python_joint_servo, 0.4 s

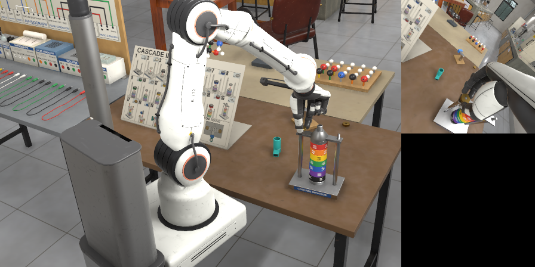R joints 11 5 125 41 28 -77, 577 -10 234, -1 1 -100, 94 33 0, 20, tips 20 47 176, 34 89 178, 8 87 177, -14 60 80, -31 59 73. Torso joints 572. Base. Camera -611 -814 1083, 58 63 -52, 71 -70 -7
arm.servo_j([0.191, 0.087, 2.190, 0.717, 0.497, -1.350])
arm.gripper.move(0.020)
arm.move_thumb(0.020, 0.047, 0.176)
arm.move_index(0.034, 0.089, 0.178)
arm.move_middle(0.008, 0.087, 0.177)
arm.move_ring(-0.014, 0.060, 0.080)
arm.move_little(-0.031, 0.059, 0.073)
torso.move(0.572)
base.move(0.000, 0.000, 0.000)

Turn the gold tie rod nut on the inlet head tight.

arm.servo_j([0.150, 0.054, 2.229, 0.649, 0.372, -1.091])
arm.gripper.move(0.023)
arm.move_thumb(0.020, 0.044, 0.176)
arm.move_index(0.034, 0.091, 0.178)
arm.move_middle(0.008, 0.089, 0.178)
arm.move_ring(-0.013, 0.059, 0.081)
arm.move_little(-0.030, 0.059, 0.073)
